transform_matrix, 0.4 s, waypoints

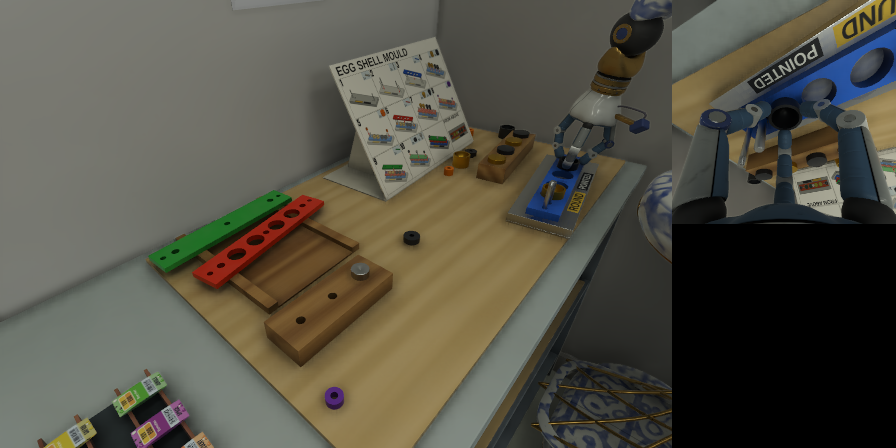R 379 -75 66, 15 -2 -99, 79 60 11, 38, tips 0 -25 146, 24 16 146, -22 14 147. Base. Camera 203 824 425, 60 -58 -55, -72 -70 -5
matrix: -0.596 0.790 0.147 0.379 0.797 0.604 -0.017 -0.075 -0.102 0.107 -0.989 0.066; gripper: 0.038; thumb: 0.000 -0.025 0.146; index: 0.024 0.016 0.146; middle: -0.022 0.014 0.147
base: 0.000 0.000 0.000

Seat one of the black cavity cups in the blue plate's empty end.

gripper: 0.043; thumb: 0.000 -0.029 0.146; index: 0.026 0.016 0.146; middle: -0.025 0.016 0.147
